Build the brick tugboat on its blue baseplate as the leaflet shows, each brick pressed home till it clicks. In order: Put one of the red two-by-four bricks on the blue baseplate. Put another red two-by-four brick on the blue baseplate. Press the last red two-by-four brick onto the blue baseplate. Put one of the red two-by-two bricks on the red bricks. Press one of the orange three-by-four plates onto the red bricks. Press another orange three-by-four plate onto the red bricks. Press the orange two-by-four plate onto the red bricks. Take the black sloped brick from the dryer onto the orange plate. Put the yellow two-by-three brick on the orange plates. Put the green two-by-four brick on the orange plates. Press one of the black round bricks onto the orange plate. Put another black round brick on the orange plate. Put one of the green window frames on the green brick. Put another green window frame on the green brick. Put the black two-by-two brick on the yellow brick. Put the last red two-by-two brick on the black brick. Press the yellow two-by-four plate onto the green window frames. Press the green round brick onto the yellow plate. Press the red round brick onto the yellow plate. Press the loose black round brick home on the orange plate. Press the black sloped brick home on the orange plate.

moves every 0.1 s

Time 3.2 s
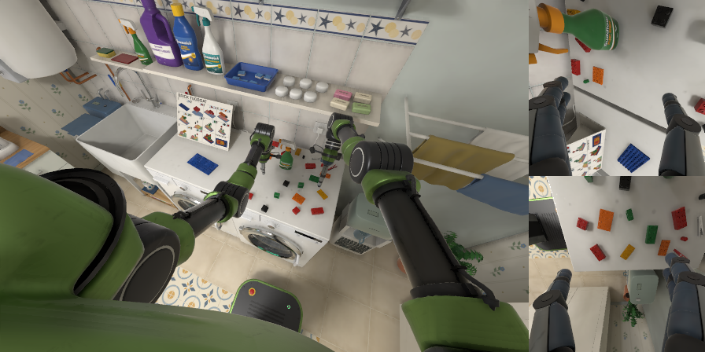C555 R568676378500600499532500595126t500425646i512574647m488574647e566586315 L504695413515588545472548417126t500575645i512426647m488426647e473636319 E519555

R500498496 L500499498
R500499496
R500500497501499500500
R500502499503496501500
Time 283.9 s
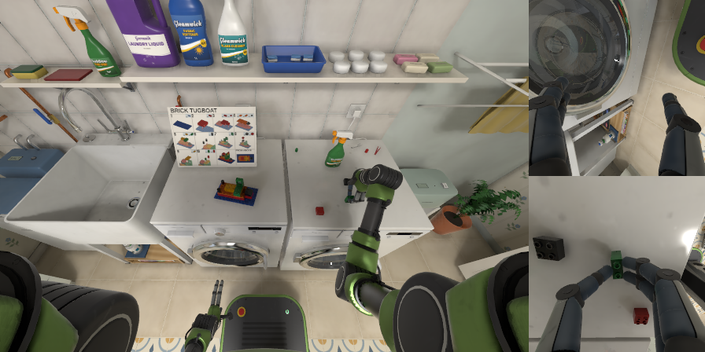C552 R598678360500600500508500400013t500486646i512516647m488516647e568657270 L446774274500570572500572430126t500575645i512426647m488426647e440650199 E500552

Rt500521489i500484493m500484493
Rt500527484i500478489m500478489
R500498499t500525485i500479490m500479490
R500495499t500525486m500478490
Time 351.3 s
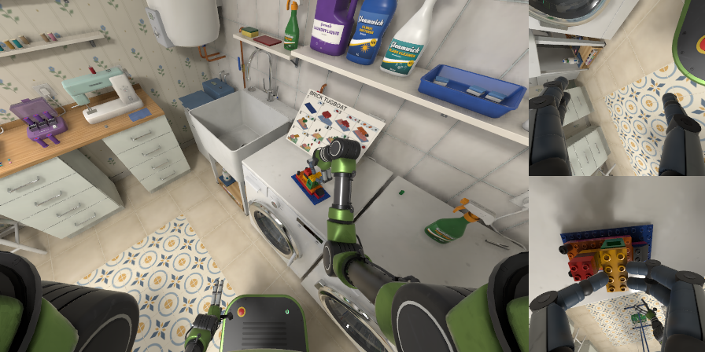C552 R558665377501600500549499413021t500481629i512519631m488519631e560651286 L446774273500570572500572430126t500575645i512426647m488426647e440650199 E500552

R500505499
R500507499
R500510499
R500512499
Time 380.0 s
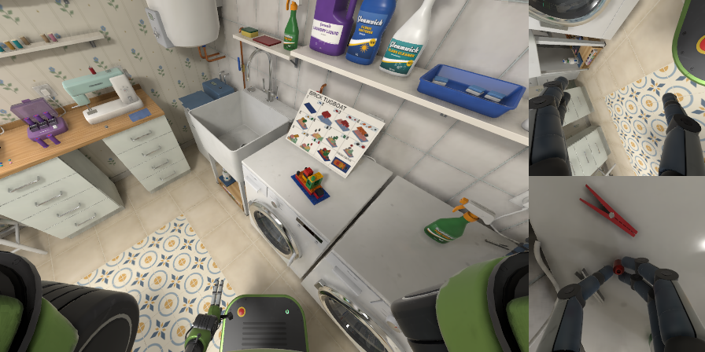C552 R729684296500600500429500430007t500487646i512515647m488508647e633617263 L445774274500569572500572431126t500575645i512426647m488426647e439650199 E500552

Rt500506498i500496499m500498499
Rt500510497i500493498m500497498
Rt500511496i500492497m500497497
R498496499i500491497
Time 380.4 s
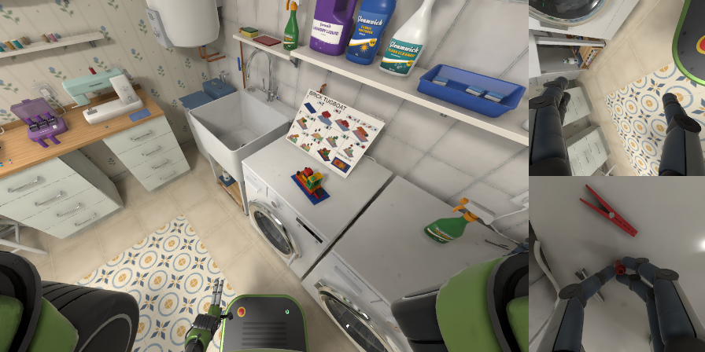C552 R729684296500600500429500430002t500491645i512515648m488504645e633617263 L445774274500569572500572431126t500575645i512426647m488426647e439650199 E500552

R498492499t500507497i500490496m500498499
R499485499i500488496
R499479500m500500501
R499473500
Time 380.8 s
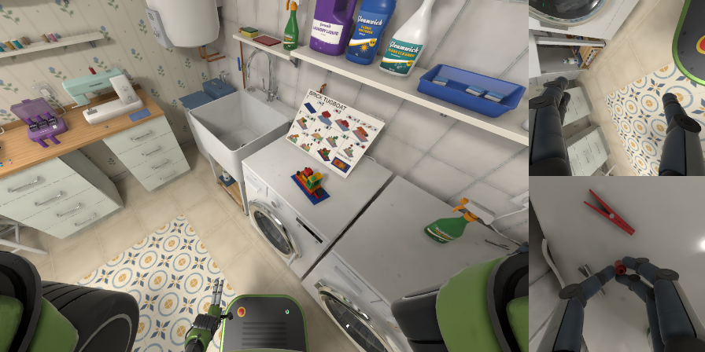C552 R729679296501600500429501430002t500491645i512515648m488504645e632618262 L445774274500569572500572431126t500575645i512426647m488426647e439650199 E500552

R499471500
R499478499
Ri500488495m500500499
R499496499t500507497i500487495
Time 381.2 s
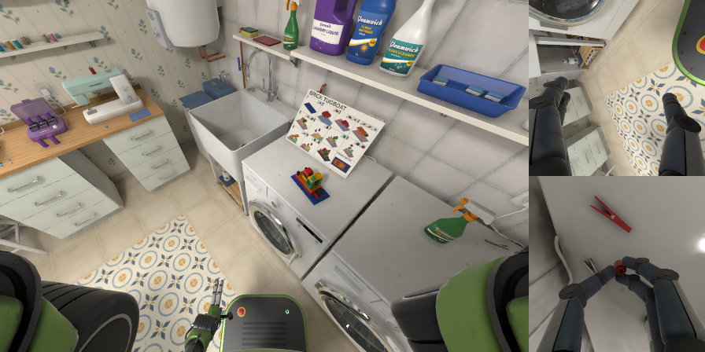C552 R729673296501600500429500430001t500491645i512515647m488504645e632619262 L445774274500569572500572431126t500575645i512426647m488426647e439650199 E500552

hold
hold
R490498498t500508497
R479498495i500487495
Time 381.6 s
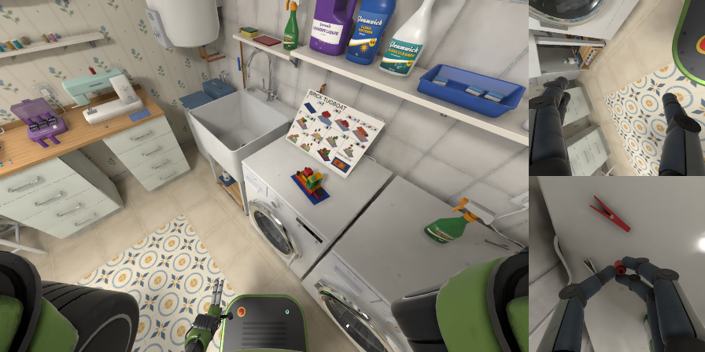C552 R727673296501600500429500430001t500491645i512515647m488504645e631619262 L445774274500569572500572431126t500575645i512426647m488426647e439650199 E500552

R466499492i500486494
R458499489t500509496m500499500
R447499487i500485494
R436499485500499501500
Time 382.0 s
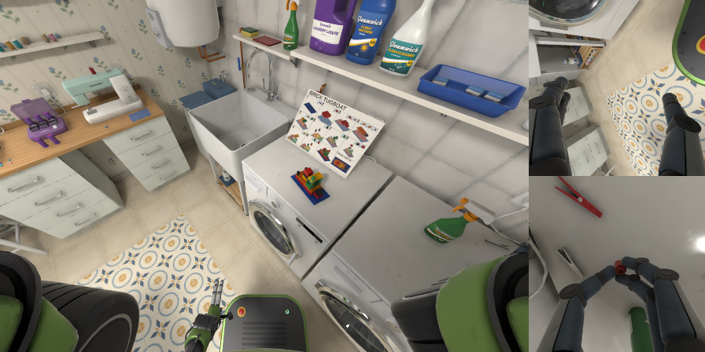C552 R713673292501600500429501430001t500491645i512515647m488504645e620634259 L445774274500570572500572430126t500575645i512426647m488426647e439650199 E500552

R425498487499495501500
R419496492499491501500
R416494500499487502500
R417493507499485502500
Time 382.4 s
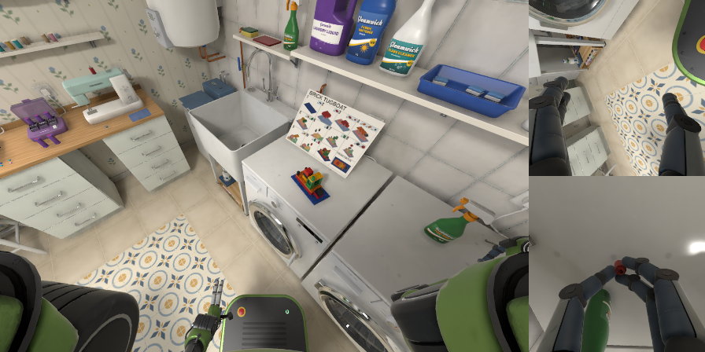C552 R686671290501600500436500423001t500491645i512515647m488504645e601649256 L445774274500569572500572431126t500575645i512426647m488426647e440650199 E500552

R419491518498483502500
R422490528498482502500
R425488538498481502500
R428487543498480502500
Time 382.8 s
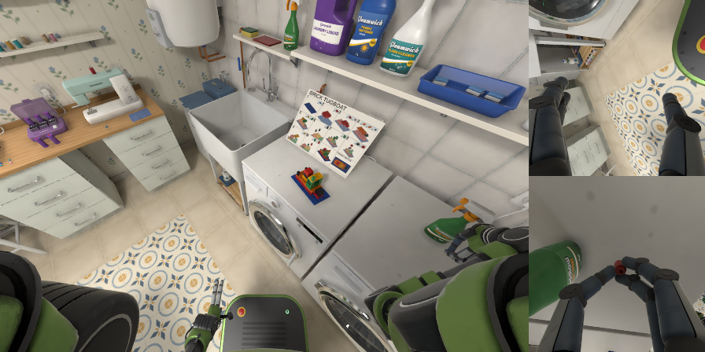C552 R660668299501600498454498411001t500491645i512515647m488504645e586656255 L445774274500569572500572431126t500575645i512426647m488426647e440650199 E500552

R430487547498479501500
R432487549498479501500
R433487551498479501500i500485493m500500501
R434486553498478501500
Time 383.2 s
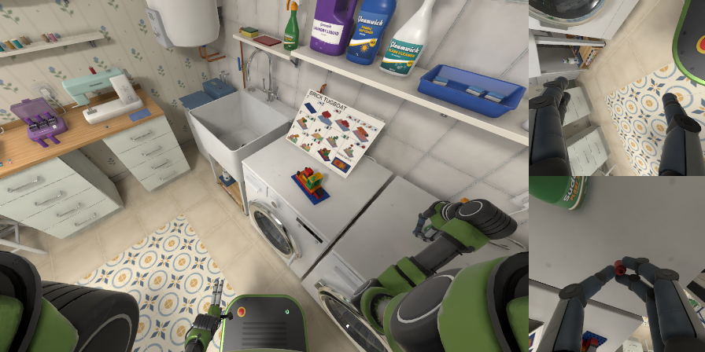C552 R638664316501600495476495403001t500491645i512515647m488504645e578658259 L445774274500570572500572430126t500575645i512426647m488426647e440650199 E500552

R435486554498478501500
R435486555498478501500
R436485555499478501500
R436485556499478500500
